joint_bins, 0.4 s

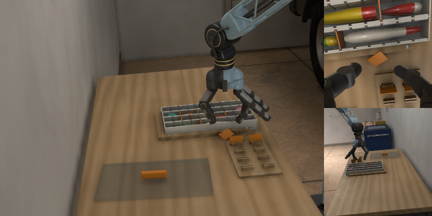R joints -48 85 -52 121 -78 -52 -42, 528 -22 72, -5 -6 -100, -84 54 1, 59, tips 0 -42 176, 30 125 157, 0 40 178, -30 125 157. Torso joints 813. Camera 1319 1208 723, -39 -84 -38, -89 45 -7

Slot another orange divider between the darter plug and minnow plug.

125 131 128 128 133 129 108 99 128 128 128 128 128 128 128 128 128 128 128 128 127
